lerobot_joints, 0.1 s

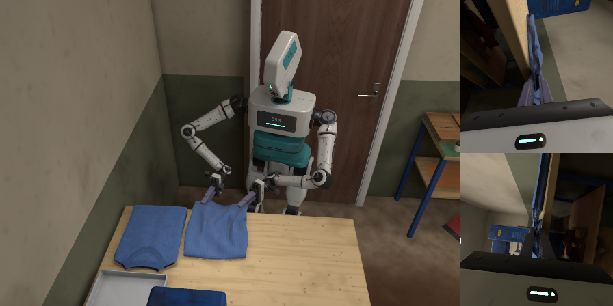R joints 58 51 -117 111 -50 -85 36, 532 -256 15, 100 -5 0, 0 0 -100, 13. L joints 58 11 -118 99 -43 -84 24, 489 -76 14, 93 -37 0, 0 0 100, 13. Torso joints 297. Base. Camera 1670 354 1387, -72 -29 -63, -35 93 -3
{"right_j1.pos": 58.2, "right_j2.pos": 51.1, "right_j3.pos": -117.4, "right_j4.pos": 110.8, "right_j5.pos": -49.5, "right_j6.pos": -84.8, "right_j7.pos": 36.3, "right_grip.pos": 10, "left_j1.pos": 57.6, "left_j2.pos": 11.2, "left_j3.pos": -118.3, "left_j4.pos": 99.0, "left_j5.pos": -43.2, "left_j6.pos": -83.7, "left_j7.pos": 24.0, "left_grip.pos": 10, "t1.pos": 296.7, "forward.pos": 0.0, "left.pos": 0.0, "turn_left.pos": 0.0}

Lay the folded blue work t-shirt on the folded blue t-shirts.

{"right_j1.pos": 57.6, "right_j2.pos": 50.7, "right_j3.pos": -117.4, "right_j4.pos": 109.8, "right_j5.pos": -49.9, "right_j6.pos": -84.8, "right_j7.pos": 36.9, "right_grip.pos": 5, "left_j1.pos": 57.2, "left_j2.pos": 11.1, "left_j3.pos": -118.4, "left_j4.pos": 98.3, "left_j5.pos": -43.6, "left_j6.pos": -83.5, "left_j7.pos": 24.5, "left_grip.pos": 5, "t1.pos": 296.7, "forward.pos": 0.1, "left.pos": 0.0, "turn_left.pos": 0.0}
